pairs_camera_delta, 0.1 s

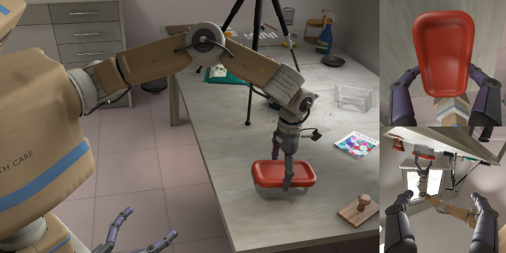R -93 216 750, 62 -50 60, -77 -22 61, 122, tips 0 -69 146, 0 69 146. L 252 125 945, -1 82 57, 6 57 -82, 90, tips 0 57 146, 0 -50 147. Camera 719, 0 -83 -57

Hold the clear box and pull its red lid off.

R: position x=+22 y=+18 z=+13 rotation rx=+1.0 ry=+3.7 rz=+8.7 grip=+1 thumb thumb_x=+0 thumb_y=+0 thumb_z=-1 index index_x=+0 index_y=+0 index_z=+0 | L: position x=+0 y=-1 z=+0 grip=-15 thumb thumb_x=+0 thumb_y=-35 thumb_z=-2 index index_x=+0 index_y=+50 index_z=-13
